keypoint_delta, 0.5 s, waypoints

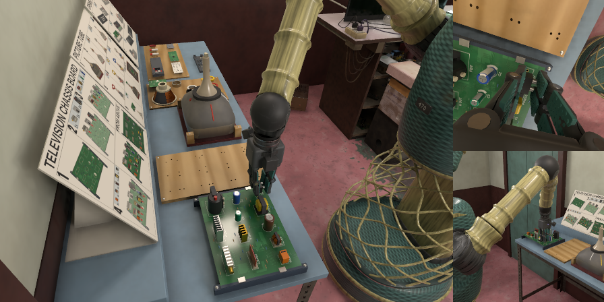R 101 600 563, 0 100 0, 96 0 26, 19. Camera 658, 1 65 76, 100 -2 0

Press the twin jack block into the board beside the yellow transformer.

R500506500518501504483500494
